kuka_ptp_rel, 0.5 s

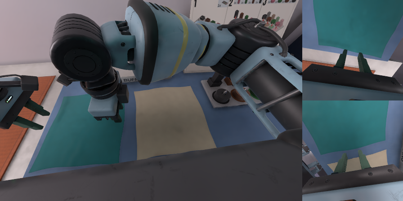R joints 124 2 -80 105 94 -99 18, 371 71 64, 0 1 -100, 100 -8 0, 34. L joints 123 71 -78 132 99 -99 -31, 380 302 64, 0 0 -100, -100 6 0, 34. Torso joints 327. Base. Camera 209 -9 364, 54 -8 -84, -14 -99 0

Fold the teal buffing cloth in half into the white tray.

R: PTP_REL {A1 0.33, A2 -3.14, A3 -0.37, A4 -3.36, A5 0.07, A6 -0.59, A7 -0.93}
L: PTP_REL {A1 -0.04, A2 0.13, A3 0.00, A4 -0.02, A5 -0.02, A6 0.05, A7 -0.15}
